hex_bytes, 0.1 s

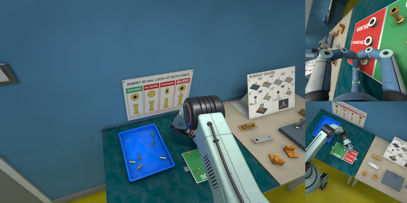R 354 694 470, 87 39 -29, -38 92 12, 5, tips 0 -10 131, 10 6 131, -9 5 131. Base. Camera 732, 0 63 78, 100 0 0

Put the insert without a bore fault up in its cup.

8038097F67B47F17FFFFF800800800800800800800800800800800800
